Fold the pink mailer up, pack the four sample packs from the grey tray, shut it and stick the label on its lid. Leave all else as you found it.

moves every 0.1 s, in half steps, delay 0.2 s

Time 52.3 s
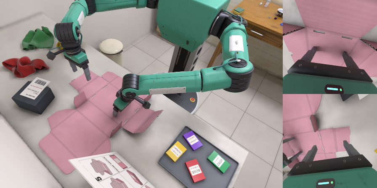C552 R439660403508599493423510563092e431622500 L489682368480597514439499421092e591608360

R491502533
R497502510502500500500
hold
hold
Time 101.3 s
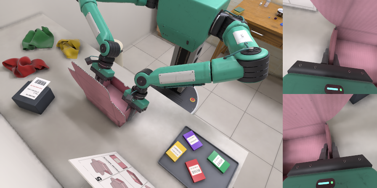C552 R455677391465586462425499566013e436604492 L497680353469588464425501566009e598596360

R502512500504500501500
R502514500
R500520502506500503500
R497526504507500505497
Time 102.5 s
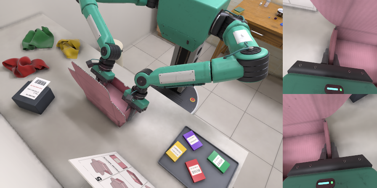C552 R455681392463586466425494565011e437605490 L497680353469588464425501566009e598596360

R496550501
hold
hold
R496548501505502509533 L501516496494498501540
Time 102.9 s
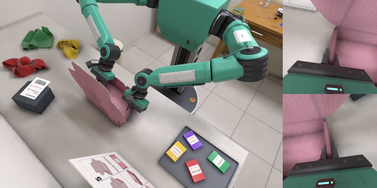C552 R455682392464587466424494565011e437606490 L497680353469588464425501566009e598596360

L501516496494498501540
L501516496494500501540
L501518496494500501525
hold
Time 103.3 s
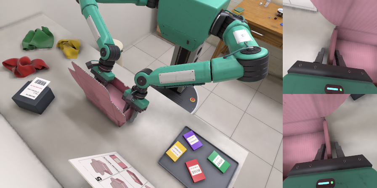C552 R455682393464588468424493565044e437606489 L497680353469588463425502566050e598596360

hold
R498538500 L502512500
R505520507 L509494509
R518496517 L517470519
R532464527 L526440530
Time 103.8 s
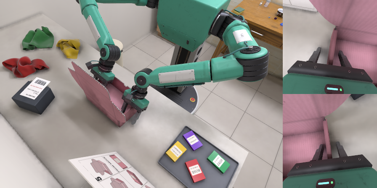C552 R455682393464588469424492565044e437605490 L497680353470588462425503566062e598595360

R538434532 L529420539
R538420532e506452513 L531418539e529452510
R526420528500502502500 L536434517506492499500e531460509
R506412525500506498500 L553460469524474491500e541490496
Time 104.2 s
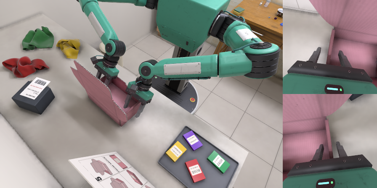C552 R462673398461586468425490565044e438597493 L502667359469587461425503566062e606585362

R491410521501518492500 L568478433539458484500e544512488
R480422515501544478500 L576486422543452482500e540520488
R470434510501566464500 L580486425543452482500e534522489
R467438507502572460500 L587490434543450482500
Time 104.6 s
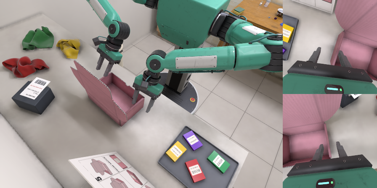C552 R462654403462588473432493573044e438589498 L515658351484595474412498547062e616585361

R467438505504572462500 L589496442536444487500
R467438503504572462500 L596504450519436493500
R468442497502572462500 L603514457505430497500e571506500
R464452485502574462500 L604522469500426500500e580506504
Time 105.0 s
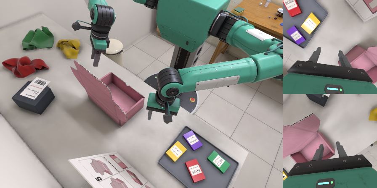C552 R454640404479597491481505598044e439587498 L534657336499600499400499507062e627589359

R457466465502572462500 L603530475498434500500e580514506
R446488441503568464500 L598542478500456498500
R442500429503562468500 L590546479500476500500e572544505
R453506434500550476500 L571542484e558548503
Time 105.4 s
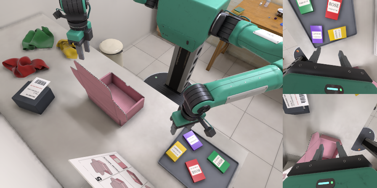C552 R445630398506600497538501593044e442589490 L557663329500600500409500457062e646592360

R468506455498534484500 L550530491
R485502482499516494500 L524512500500500498500
R494502499 L506502503
hold
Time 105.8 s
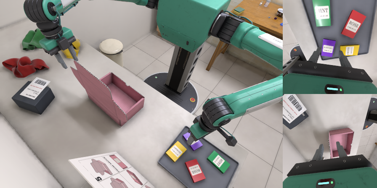C552 R436631385522597494565490575044e446593479 L571671325499600500413499451062e656599361

hold
hold
hold
R501498506 L501496504
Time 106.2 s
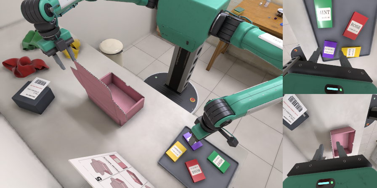C552 R436631385521597493566491575044e446593479 L571671325500600500413500451062e656599361

hold
R499498506
hold
hold
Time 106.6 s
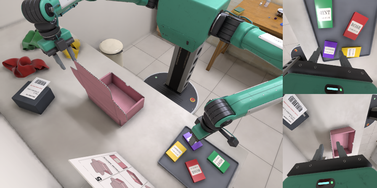C552 R436631385521598493566491575044e446593479 L571671326500600500413500451062e656599361

L499512504
L497526506
L497532506
L497532504
